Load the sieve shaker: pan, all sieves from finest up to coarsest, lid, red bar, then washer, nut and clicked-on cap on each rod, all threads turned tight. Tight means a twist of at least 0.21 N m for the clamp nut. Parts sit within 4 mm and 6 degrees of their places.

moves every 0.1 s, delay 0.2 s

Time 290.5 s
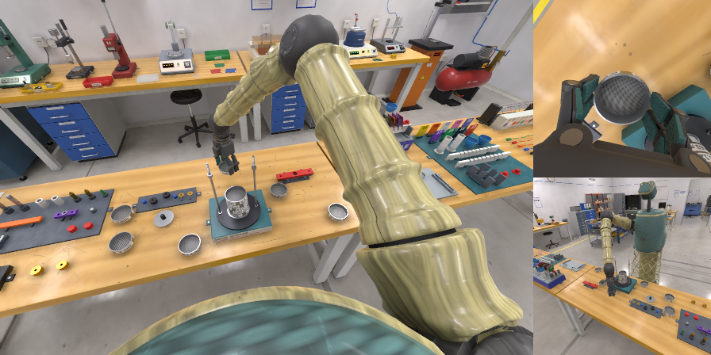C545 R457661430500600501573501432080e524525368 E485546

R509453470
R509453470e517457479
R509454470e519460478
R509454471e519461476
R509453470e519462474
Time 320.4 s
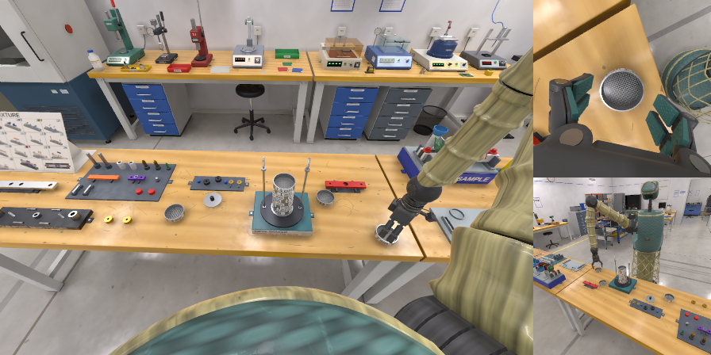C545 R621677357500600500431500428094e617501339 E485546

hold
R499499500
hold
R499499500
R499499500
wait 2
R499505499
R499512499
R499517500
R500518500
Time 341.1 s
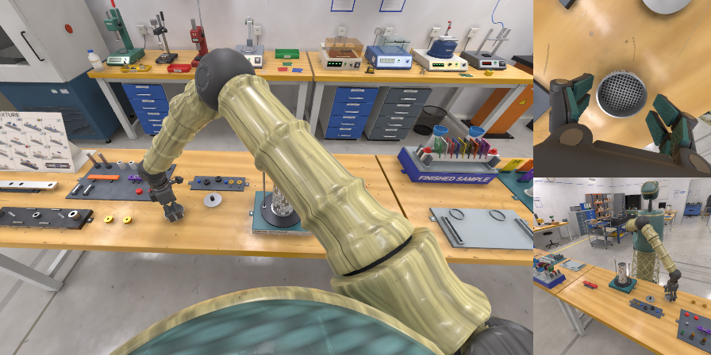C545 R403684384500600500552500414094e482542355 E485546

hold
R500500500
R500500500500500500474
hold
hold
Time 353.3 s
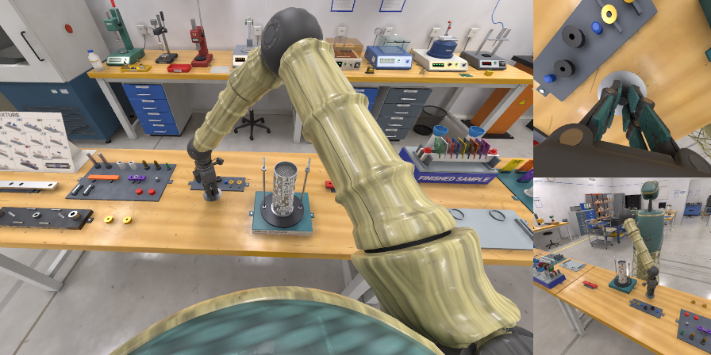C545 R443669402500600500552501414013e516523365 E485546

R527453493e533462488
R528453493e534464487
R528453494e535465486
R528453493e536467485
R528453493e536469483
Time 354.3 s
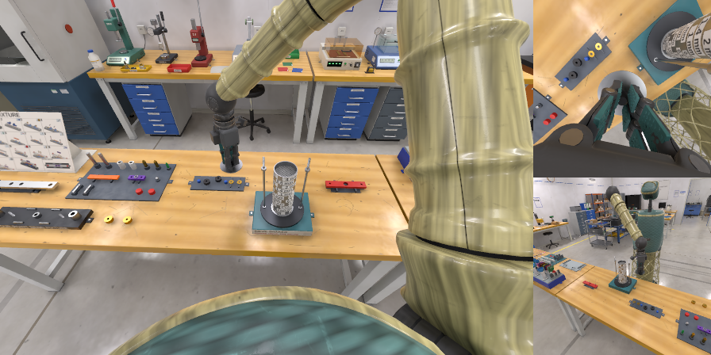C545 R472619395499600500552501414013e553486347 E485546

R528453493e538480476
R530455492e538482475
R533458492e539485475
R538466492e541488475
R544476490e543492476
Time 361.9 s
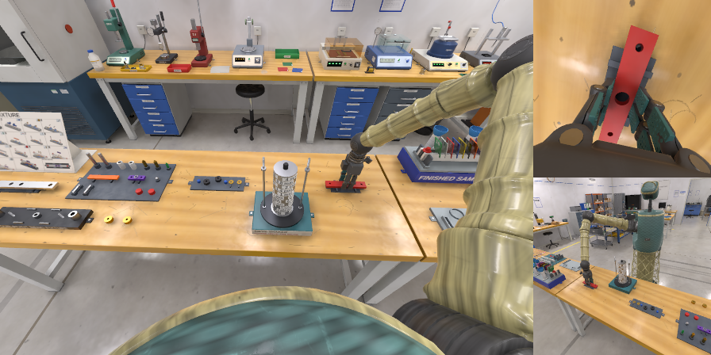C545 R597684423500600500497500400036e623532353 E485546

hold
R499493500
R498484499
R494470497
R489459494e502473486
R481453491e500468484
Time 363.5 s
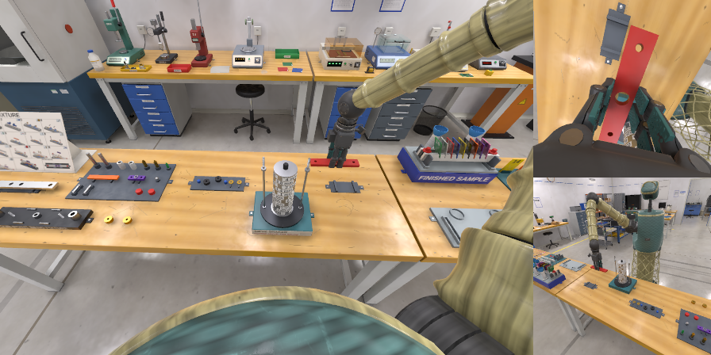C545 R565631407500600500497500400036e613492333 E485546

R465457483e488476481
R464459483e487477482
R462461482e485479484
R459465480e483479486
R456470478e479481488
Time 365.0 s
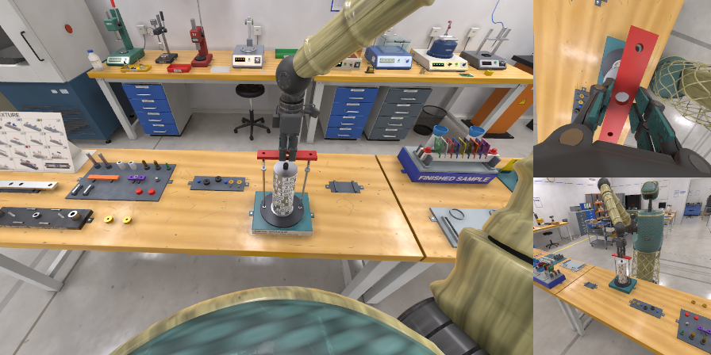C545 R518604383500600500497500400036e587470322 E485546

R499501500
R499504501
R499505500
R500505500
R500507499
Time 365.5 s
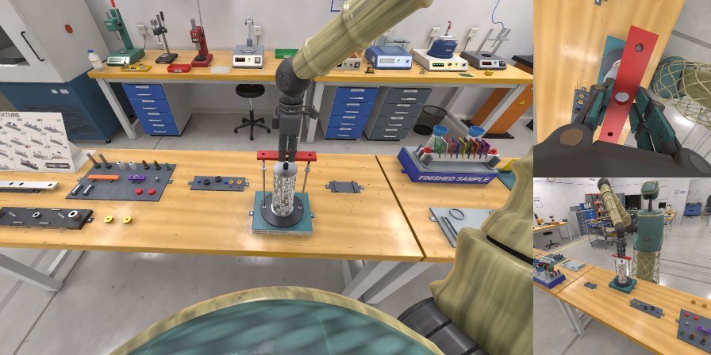C545 R518606383500600500497500400036e586470323 E485546

R500511499e497504507
R499514500e496505509
R499515500e495505509
R500513500
R500511499
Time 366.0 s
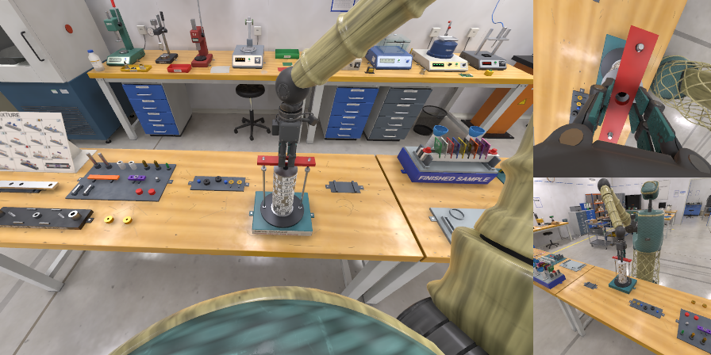C545 R518612383500600500497500400036e584472327 E485546

R500510499
R499510500500500500516
R499506500
hold
hold
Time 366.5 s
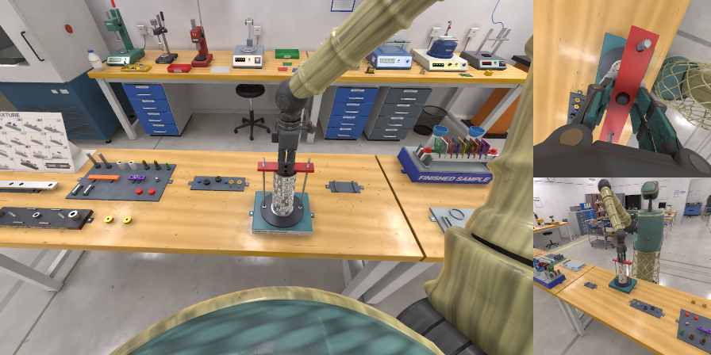C545 R518618384500600500497500400052e581473330 E485546

hold
hold
R500493500
R500485500e509497492
R498473501e513494487
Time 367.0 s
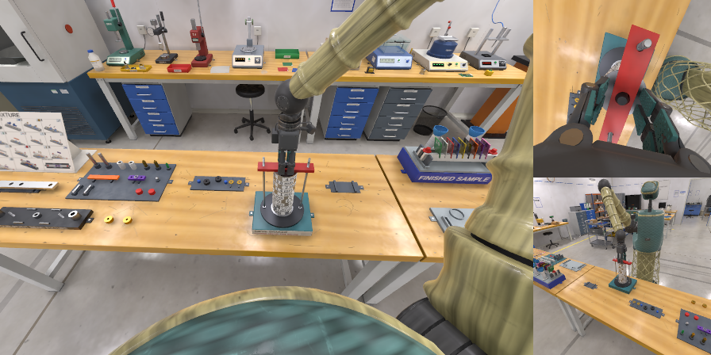C545 R518616383500600500497500400052e581473329 E485546

R496464504500500500488e512492484
R489461510e505492487
R481465516e497496496
R474481524e485502510
R470499529e475509522
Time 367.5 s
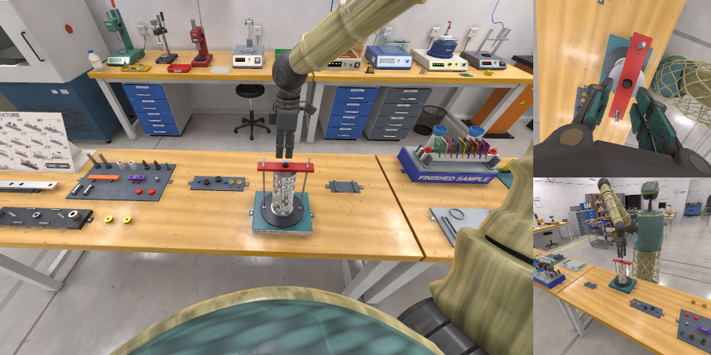C545 R513599388500600500497500400040e585470323 E485546

R470519529e469515530
R474533526e469519533
R477542522e469523533
R479545519e471525531
R480547518e472527531
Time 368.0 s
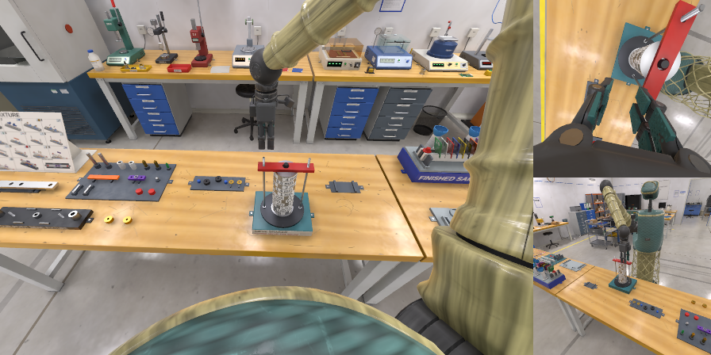C545 R499609402500600499497499400040e569478338 E485546

R480547519e471528530
R481548519e472530529
R481548518e472532527
R481547518e473534526
R480547518e474535524
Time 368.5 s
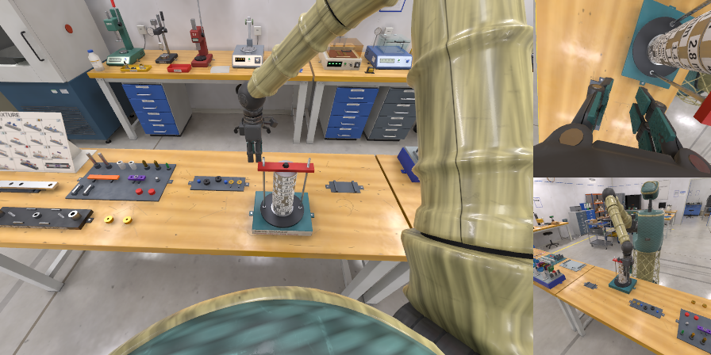C545 R487636413500600499497499400040e554494355 E485546

R480547519e474537523
R481547518e475539521
R481547518e476541520
R481547518e476542518
R483543516e479539515
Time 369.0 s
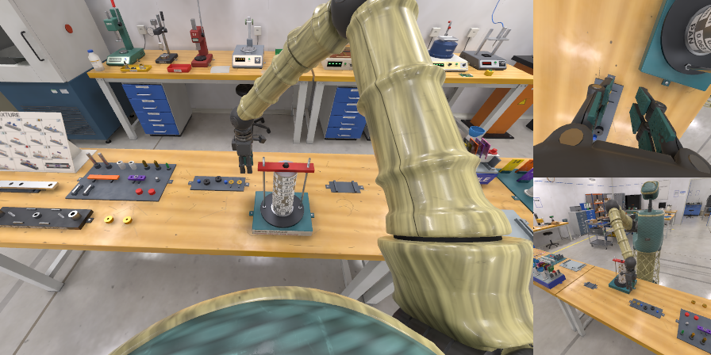C545 R478659422501600499497499400040e540515367 E485546

R486539512e483535512
R492529508e489525508
R496519503
R499509500
hold
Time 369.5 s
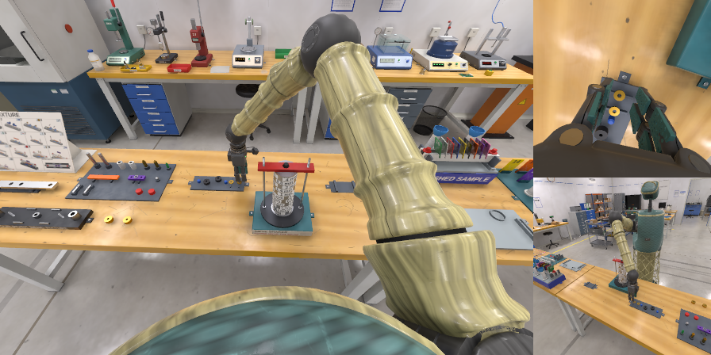C545 R472676428500600499497499400040e532532373 E485546

hold
R500505500501500500495
R500511500
R500514500500500500500
R501513500
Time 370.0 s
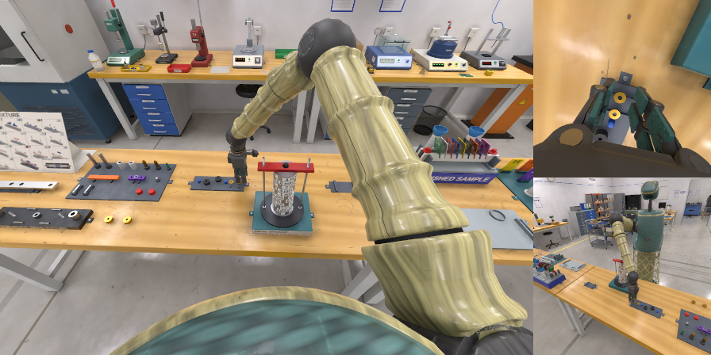C545 R472679428500600500497500400035e531533373 E485546

R501511500
R500509500
hold
R500502499
R500502499500500500485
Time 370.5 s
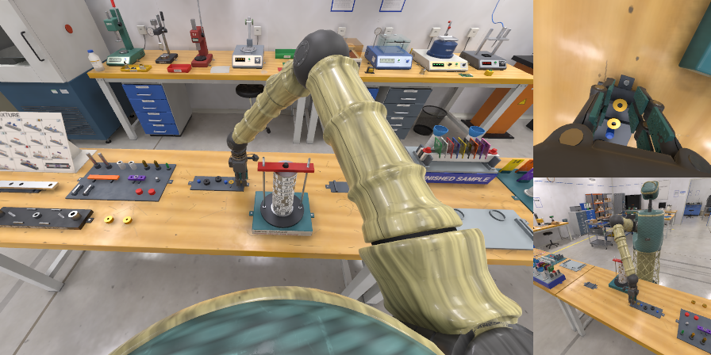C545 R472684428500600500497500400035e530537374 E485546

hold
hold
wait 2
R500502499500500500496
hold
hold
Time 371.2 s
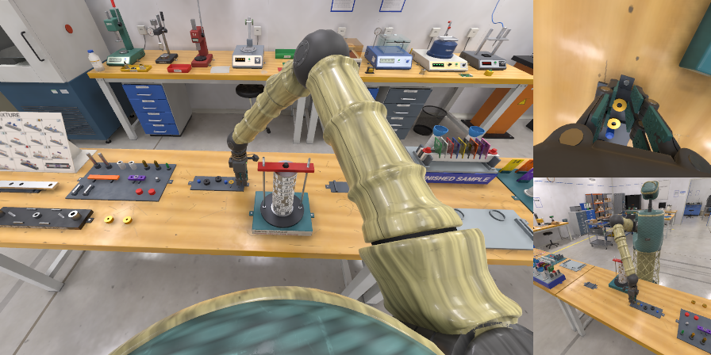C545 R472684428500600501497500400023e530537374 E485546

R500495499e504498500
R501486497
R504471495
R507459491
R510452485e518459487
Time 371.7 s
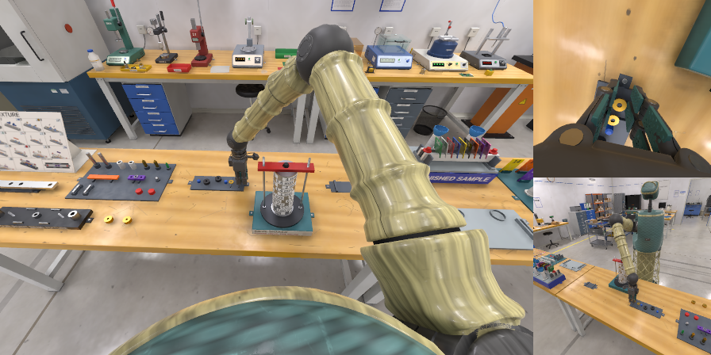C545 R473678427500600501497501400023e532531372 E485546

R512449481e522456484
R514447480e522455481
R515448480e522457479
R514448479e523459477
R514448479e524461476
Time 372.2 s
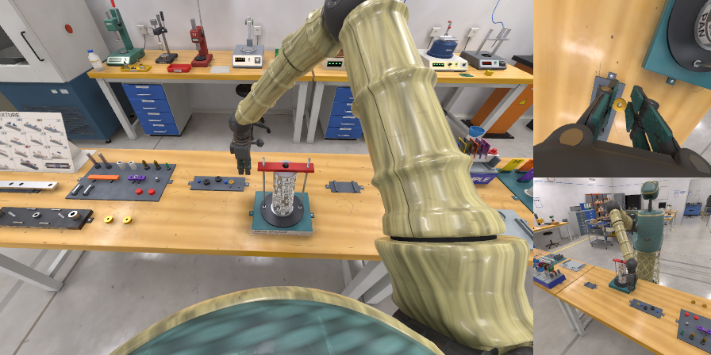C545 R479652418499600501497501400023e543507363 E485546

R514448479e525462474
R514447479e525464473
R514447479e526466471
R514448479e527468470
R515449478e528470469
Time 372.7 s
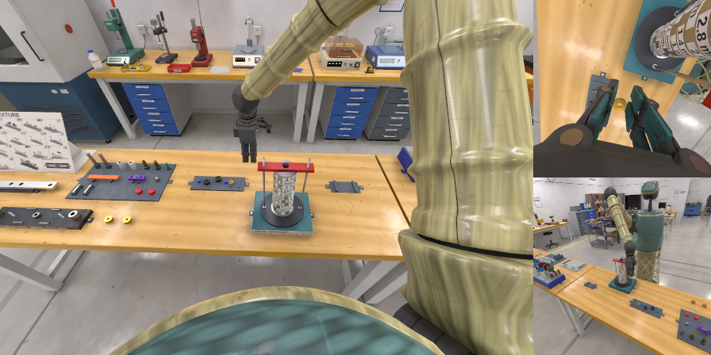C545 R487624406499600501497501400023e556487348 E485546

R517452476e528472468
R521459470e529474467
R523469465e529477467
R522486467e523485475
R519501473e515492484
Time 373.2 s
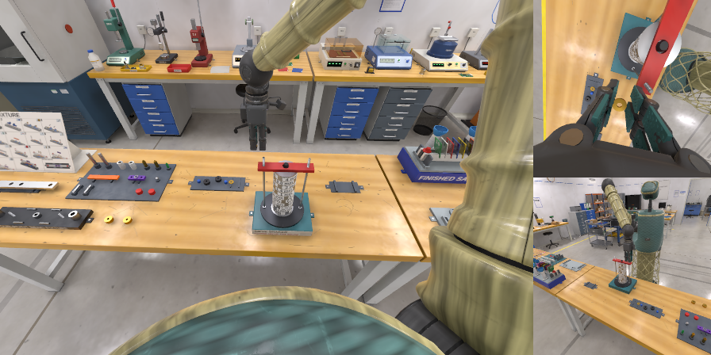C545 R497601392499600501497501400023e571472330 E485546

R511511484e506498495
R504513493
R501509498
hold
hold
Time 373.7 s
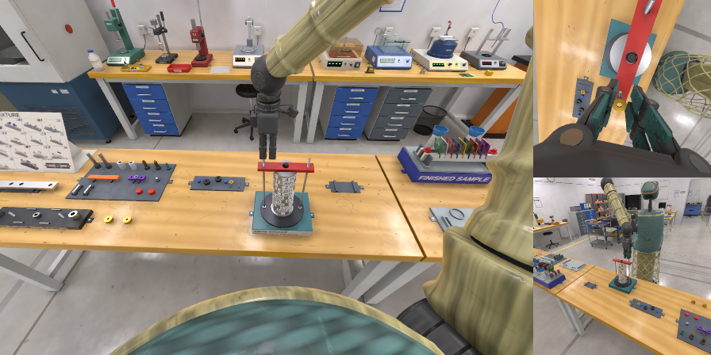C545 R503605384500600500497500400023e575470326 E485546

hold
R499503500
R499506501
R499507500
R500505500
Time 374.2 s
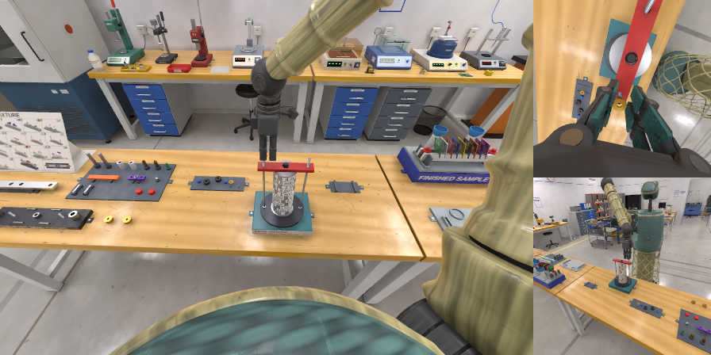C545 R503606384500600500497500400023e574470327 E485546

R500503500
hold
hold
hold
R500507499
R500514499e495506508
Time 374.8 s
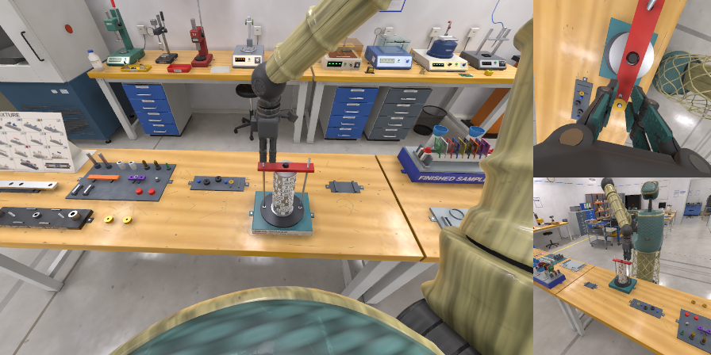C545 R503608384500600500497500400023e573470328 E485546

R500518500e494507510
R499516500500500500515e494506509
R499510499e496504506
Re498501502
R500500499500500500500
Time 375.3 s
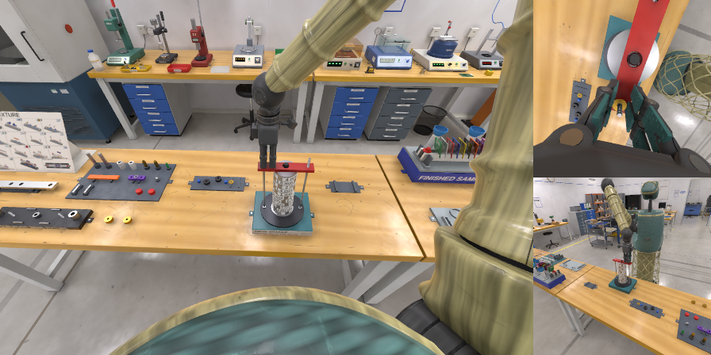C545 R503615384500600500497500400035e571473332 E485546

hold
hold
hold
R499493500
R499484500
R500471500
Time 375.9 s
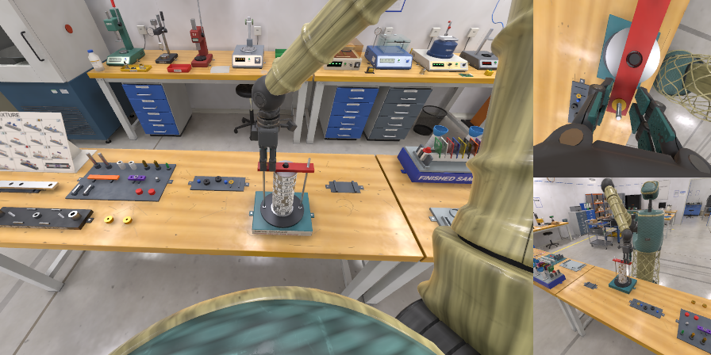C545 R503615384500600500497500400038e571473332 E485546

R499461501e516490482
R494459506e513493486
R488464513e503497494
R479481522e488503508
R473499529e477510521
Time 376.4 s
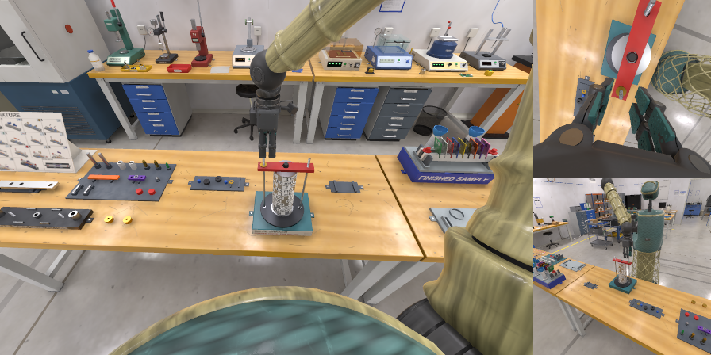C545 R501597386500600500497500400038e575469325 E485546

R471520530e470517529
R474534528e469522532
R478543524e469525532
R481547521e470527531
R481549519e471529530
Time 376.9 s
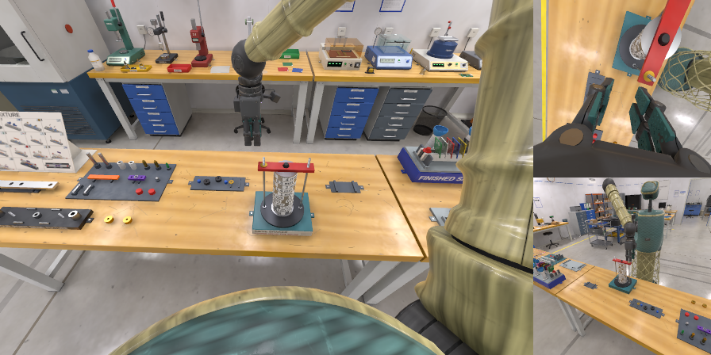C545 R488604400500600500497500400038e561478339 E485546

R481549518e472530529
R482549519e473532528
R482549519e473534526
R482550519e473536525
R482550519e474538524
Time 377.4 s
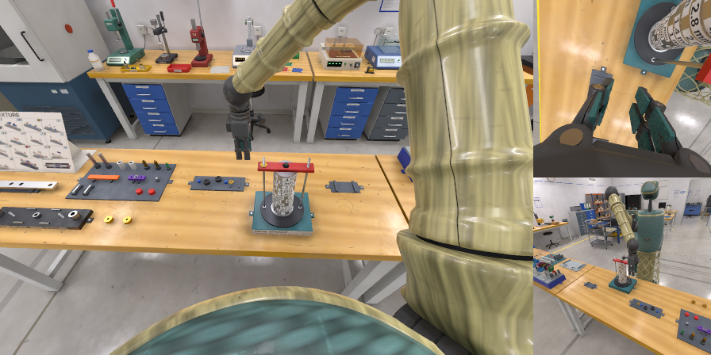C545 R478629411500600499497499400038e546495355 E485546

R482549519e475539522
R482549519e476541521
R482549519e476543519
R483548519e478544517
R485546516e480542514
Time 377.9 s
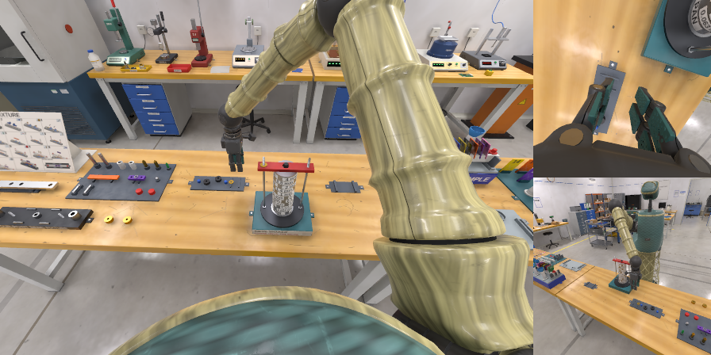C545 R469655421500600499497499400038e533517367 E485546

R488541513e484536511
R492530508
R496519504
R499509501
hold
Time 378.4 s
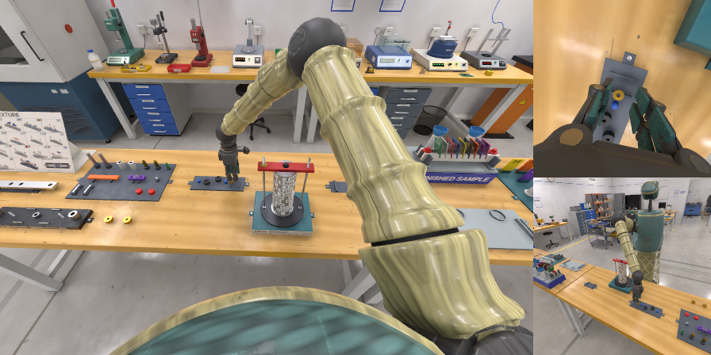C545 R462675428500600500497500400038e525534372 E485546

hold
hold
R500505500500500500497
R500511499
R500514499
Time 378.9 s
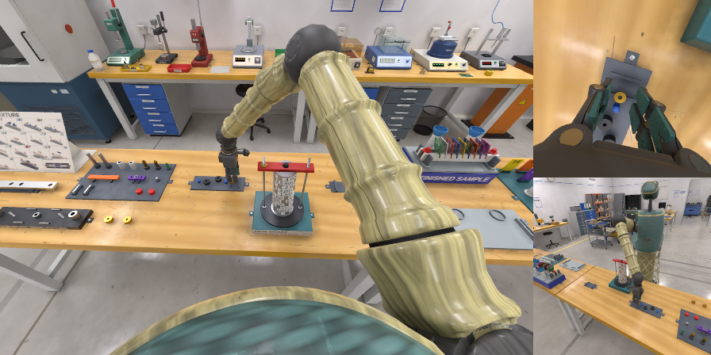C545 R462677429500600500497500400038e525535372 E485546

R500513500
R500511500
R500510500
hold
hold
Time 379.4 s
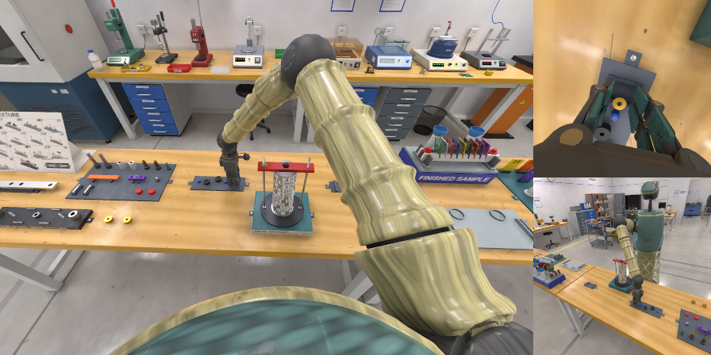C545 R462684429500600500497500400035e523539373 E485546

R500503499500500500484
hold
hold
R500503500
hold
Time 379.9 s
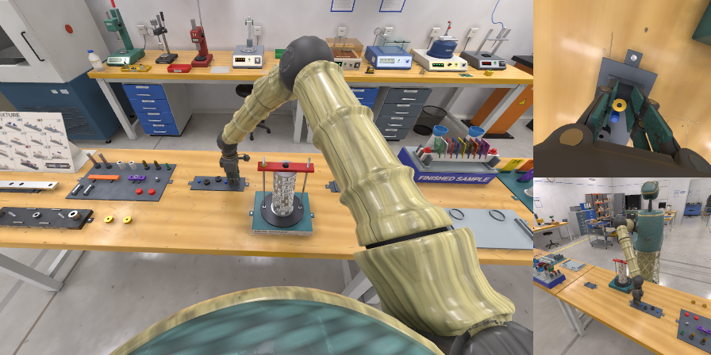C545 R462684429500600500497500400023e523539373 E485546

hold
R500496500e505499501
R501487499
R505472498
R509460495
R516454490e521461490
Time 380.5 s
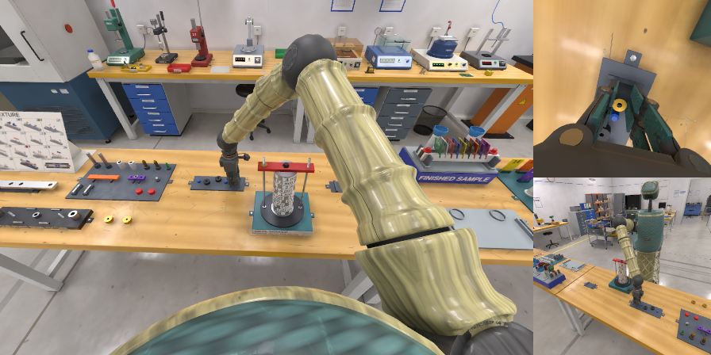C545 R463681428500600500497500400023e525534372 E485546

R522453486e527458488
R528455484e530457486
R531456482e531458484
R532457481e533460482
R533457481
